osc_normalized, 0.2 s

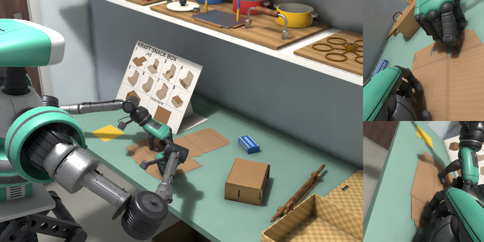R 471 -101 -2, 14 9 -99, 21 97 12, 10, tips 17 29 106, 17 64 108, 6 44 75, -10 40 67, -22 39 60. L 549 29 -1, 16 -6 -98, -46 88 -13, 19, tips 16 -23 105, 17 -71 107, 6 -43 74, -10 -40 66, -21 -39 60. Base. Camera -254 -1245 984, 50 72 -49, 82 -57 0

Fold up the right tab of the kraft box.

[0.005, -0.009, 0.011, -0.149, 0.024, 0.002, 1.00, 0.000, 0.000, 0.000, 0.000, 0.000, 0.000, 0.000, 0.000, 0.000, 0.000, 0.000, 0.000, 0.000, 0.000, 0.000, 0.000, 0.000, 0.000, 0.000, 0.000, 0.000, 0.56, 0.000, 0.000, 0.000, 0.000, 0.000, 0.000, 0.000, 0.000, 0.000, 0.000, 0.000, 0.000, 0.000, 0.000, 0.000, 0.000, 0.000, 0.000]
